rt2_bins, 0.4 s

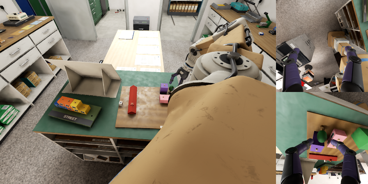R 177 -671 88, 27 26 -93, -69 73 0, 48, tips 0 -33 146, 0 32 147. L 382 425 629, 0 0 -100, 0 -100 0, 126, tips 0 75 146, 0 -74 147. Base. Head -56 49. Camera 58 -68 665, 37 -55 -75, -83 -56 0

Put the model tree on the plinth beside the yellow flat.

0 128 128 111 128 128 126 187 128 132 128 128 123 127 128 128 128 128 128 128 0 128 128 128 128 128 128 128 128 128 128 128
